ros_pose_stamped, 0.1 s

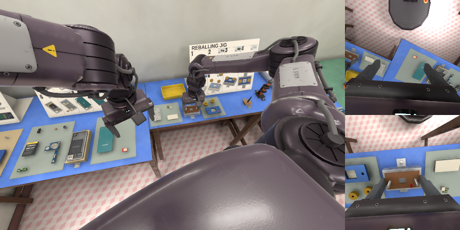R 468 -383 34, 0 0 -100, 35 94 0, 83. L 372 -53 278, 0 0 -100, 0 100 0, 110. Camera 117 -40 663, 48 -29 -82, -52 -85 0
right_pose: {position: {x: 0.4676, y: -0.3831, z: 0.0340}, orientation: {x: -0.180, y: -0.984, z: 0.000, w: 0.002}}
right_gripper: {position: 0.0835}
left_pose: {position: {x: 0.3719, y: -0.0530, z: 0.2783}, orientation: {x: 0.000, y: -1.000, z: -0.001, w: 0.001}}
left_gripper: {position: 0.1100}

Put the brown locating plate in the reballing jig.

right_pose: {position: {x: 0.4677, y: -0.3832, z: 0.0340}, orientation: {x: -0.180, y: -0.984, z: 0.000, w: 0.001}}
right_gripper: {position: 0.0985}
left_pose: {position: {x: 0.3720, y: -0.0530, z: 0.2782}, orientation: {x: 0.000, y: -1.000, z: 0.000, w: 0.001}}
